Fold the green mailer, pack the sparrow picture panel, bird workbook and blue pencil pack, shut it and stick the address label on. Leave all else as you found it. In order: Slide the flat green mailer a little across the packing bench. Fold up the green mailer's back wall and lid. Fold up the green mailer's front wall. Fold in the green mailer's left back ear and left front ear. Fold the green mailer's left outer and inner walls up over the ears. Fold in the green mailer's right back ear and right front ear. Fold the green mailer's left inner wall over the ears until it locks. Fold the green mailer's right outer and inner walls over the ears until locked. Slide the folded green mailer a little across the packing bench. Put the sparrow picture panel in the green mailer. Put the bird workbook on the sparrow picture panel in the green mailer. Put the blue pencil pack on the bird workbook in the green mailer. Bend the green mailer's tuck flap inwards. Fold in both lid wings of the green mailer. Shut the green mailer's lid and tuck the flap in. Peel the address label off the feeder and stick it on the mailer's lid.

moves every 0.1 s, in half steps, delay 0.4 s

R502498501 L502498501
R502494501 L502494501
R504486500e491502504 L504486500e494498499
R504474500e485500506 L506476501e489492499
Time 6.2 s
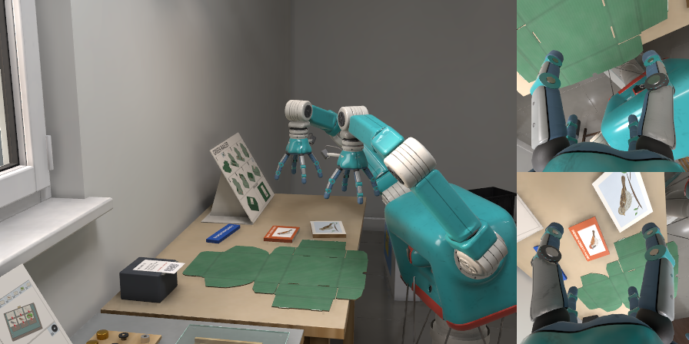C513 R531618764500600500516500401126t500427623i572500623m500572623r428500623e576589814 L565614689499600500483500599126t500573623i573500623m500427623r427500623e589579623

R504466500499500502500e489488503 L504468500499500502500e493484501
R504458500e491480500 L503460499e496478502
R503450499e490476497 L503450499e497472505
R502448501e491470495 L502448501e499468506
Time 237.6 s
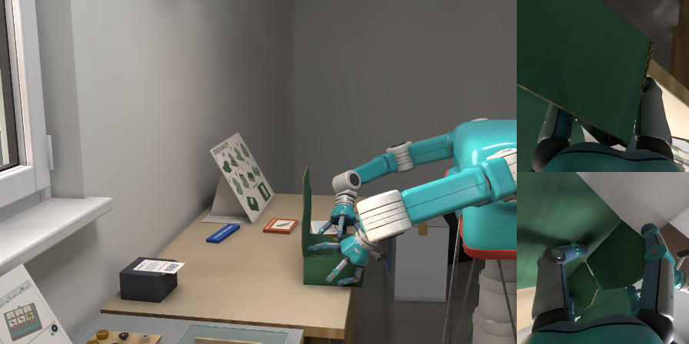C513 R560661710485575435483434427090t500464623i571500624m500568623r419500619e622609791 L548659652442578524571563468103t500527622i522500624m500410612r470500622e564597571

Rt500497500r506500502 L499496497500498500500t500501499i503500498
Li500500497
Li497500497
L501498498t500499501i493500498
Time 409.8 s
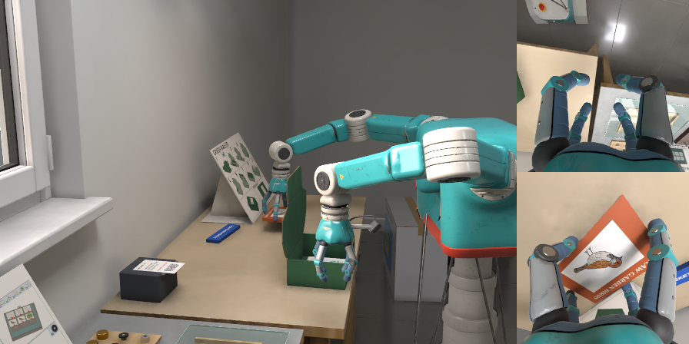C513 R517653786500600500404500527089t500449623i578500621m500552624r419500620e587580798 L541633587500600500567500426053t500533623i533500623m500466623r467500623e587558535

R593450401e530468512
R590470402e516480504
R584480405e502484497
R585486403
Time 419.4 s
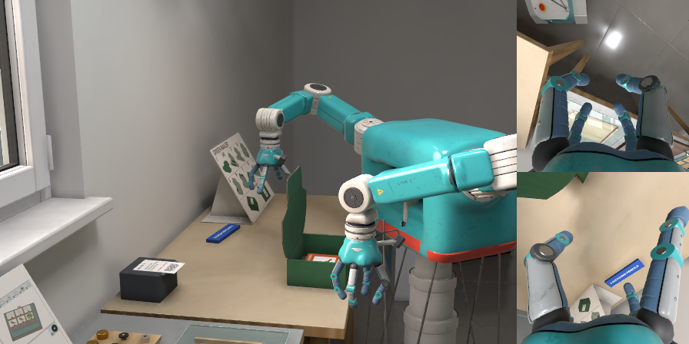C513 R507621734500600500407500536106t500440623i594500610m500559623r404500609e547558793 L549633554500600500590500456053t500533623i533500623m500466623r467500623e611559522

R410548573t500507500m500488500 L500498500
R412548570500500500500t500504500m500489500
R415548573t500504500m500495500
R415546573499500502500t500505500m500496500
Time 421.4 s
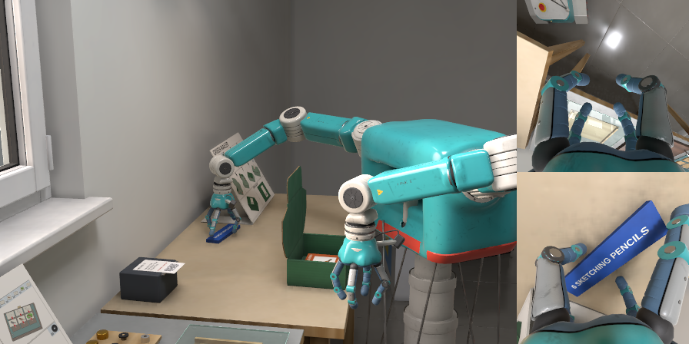C513 R468665767500600500406500535063t500462623i596500608m500538623r404500609e530579785 L549633554500600500590500455053t500533623i533500623m500466623r467500623e611559522

R502498501t500512500m500489500
hold
R503498499m500488500
Rt500505500m500495500
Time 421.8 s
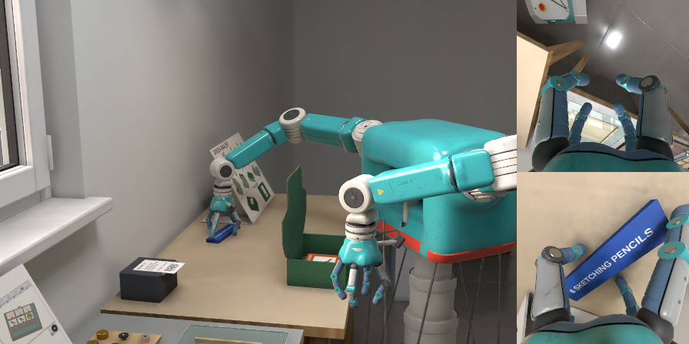C513 R468666767500600500406500535063t500462623i596500608m500538623r404500609e530579785 L549633554500600500590500455053t500533623i533500623m500466623r467500623e611559522

Rt500501500m500499500
Rt500507498i498500502m500491497r501500501
Rt500512495i495500504m500482493r504500503
Rt500516493i495500504m500476490r506500505
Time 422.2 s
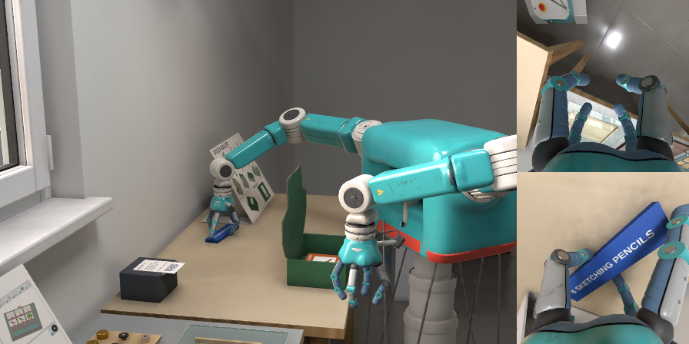C513 R468666767500600500406500535044t500473623i596500608m500530623r404500609e530579785 L549633554500600500590500456053t500533623i533500623m500466623r467500623e611559522

Ri495500504m500478490
Rt500516493i495500504m500477490r505500504
Ri495500504r505500504
Ri495500504r505500504
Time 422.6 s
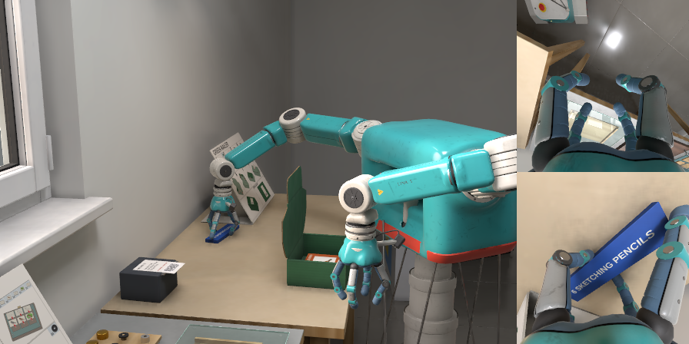C513 R468666767500600500406500535040t500474623i595500610m500528623r405500610e530579785 L549633554500600500590500455053t500533623i533500623m500466623r467500623e611559522

hold
R502494501i494500504r506500504
R502482501
R502464501
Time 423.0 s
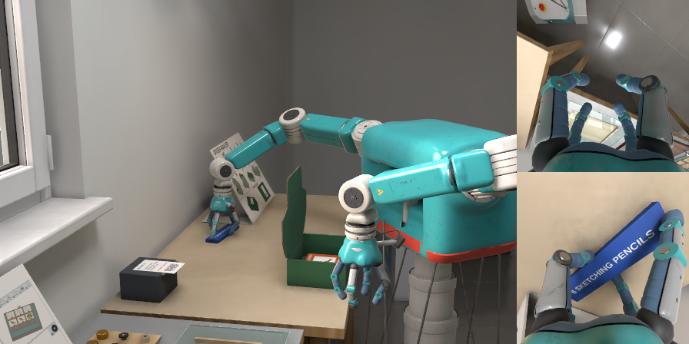C513 R468666767500600500406500535039t500475623i591500613m500527622r409500613e530579785 L549633554500600500590500455053t500533623i533500623m500466623r467500623e611559522

R502436501
R504416500
R525428493
R550452489
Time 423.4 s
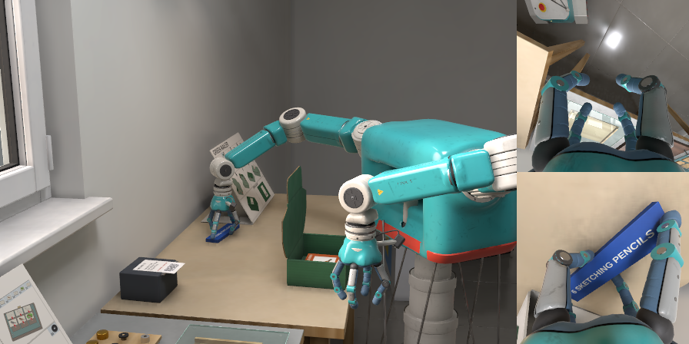C513 R468665767500600500406500535039t500475623i589500614m500527622r410500614e530578785 L549633554500600500590500456053t500533623i533500623m500466623r467500623e611559522

R579476506
R601494529
R604502552
R588502559
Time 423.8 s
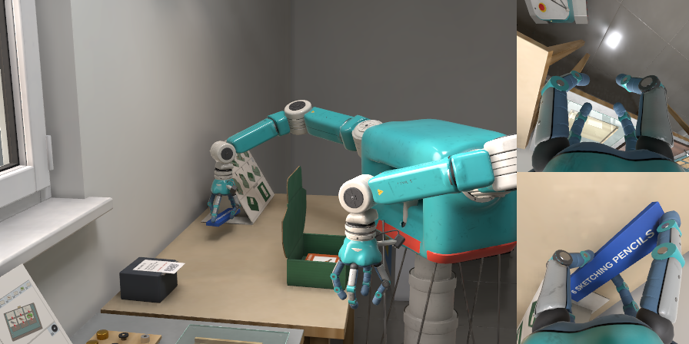C513 R471651767500600500406500535039t500475623i589500614m500527622r409500613e535572789 L549633554500600500590500456053t500533623i533500623m500466623r467500623e611559522

R553500540
hold
Ri494500504
hold
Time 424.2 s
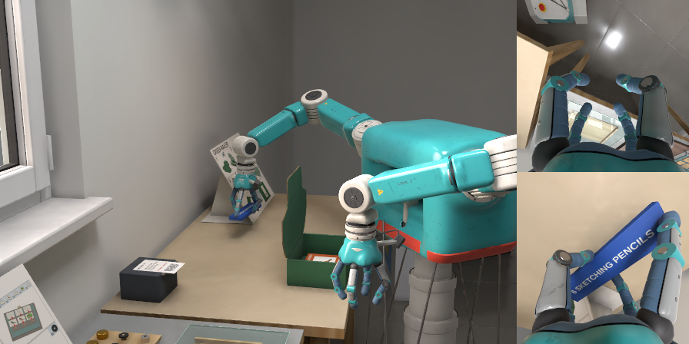C513 R490648772500600500406500535039t500475623i589500614m500527622r409500613e551564797 L549633554500600500590500456053t500533623i533500623m500466623r467500623e611559522

B500500499
R502498501 B499500493
B499500481
L501498503 B498500466
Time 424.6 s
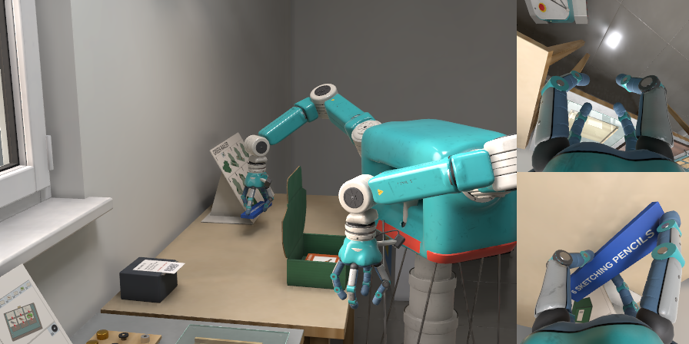C513 R497649777500600500406500535039t500475623i589500615m500527622r409500613e557560798 L549633554500600500590500456053t500533623i533500623m500466623r467500623e611559522

R502496504 B497499453
R502498504500502500500 L499496502 B496498443
B495497435
L499498502 B495495429
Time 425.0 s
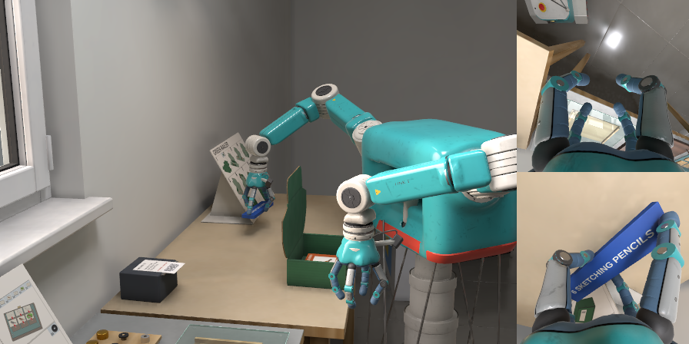C513 R499649779500600500407500537039t500475623i588500615m500527622r409500613e560561799 L547633555500600500589500454053t500533623i533500623m500466623r467500623e609559522

R502496501 B495493426
B495491423
B496489423
B496487429
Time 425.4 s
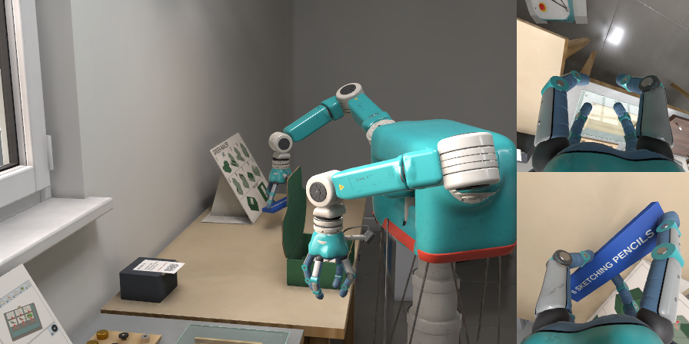C513 R521649795500600500414500552039t500475623i588500615m500527622r409500613e584560806 L532633567500600500580500440053t500533623i533500623m500466623r467500623e588559525

B495485439
B495483448
B495481459
L500498500 B496479472
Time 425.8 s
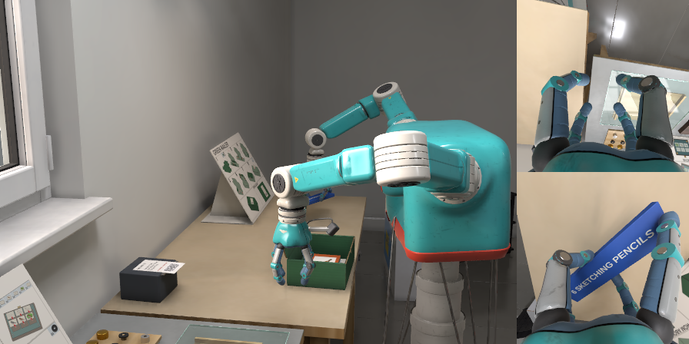C513 R554648812500600500428500569039t500475623i588500615m500527622r409500613e617560808 L515633586500600500565500424053t500533623i533500623m500466623r467500623e560559533

R498498499 B496478483
L504496498 B491478494
R499496497 B480477496
B467480484
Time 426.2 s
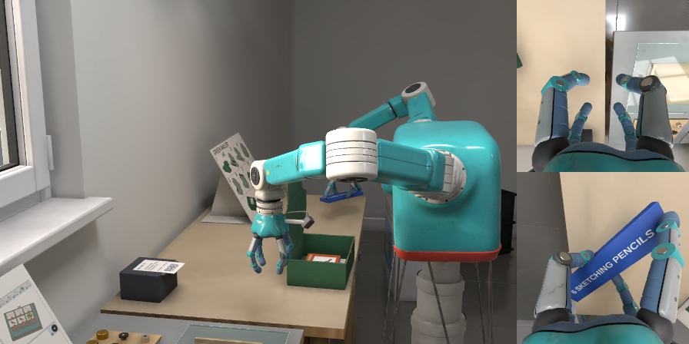C513 R576649819500600500438500579039t500475623i588500615m500527622r409500613e638560806 L505633601500600500554500416053t500533623i533500623m500466623r467500623e541559542

R509494500 B456481478
L504496500 B448483477
B445484477
B446485477
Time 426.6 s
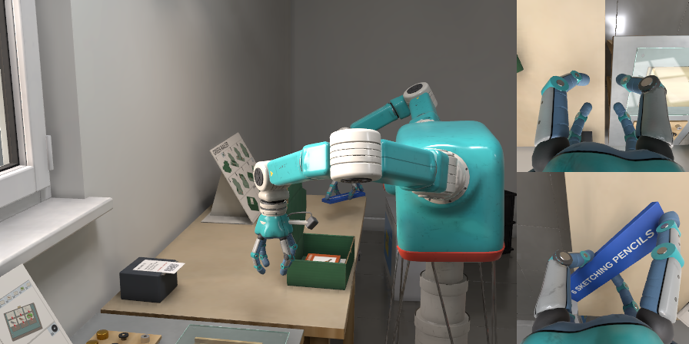C513 R578649817501600500438501578039t500475623i588500615m500527622r409500613e641561805 L510634599501600500555499416053t500533623i533500623m500466623r467500623e548559540

B450485477
B459486477
B471486477
B485486477
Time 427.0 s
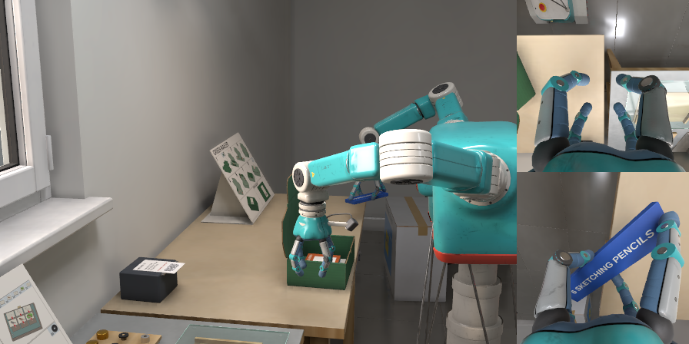C513 R600648812500600500438500578039t500475623i588500615m500527622r409500613e662560801 L532633594500600500555500416053t500533623i533500623m500466623r467500623e569559535

hold
hold
R499498497 L499498497
hold
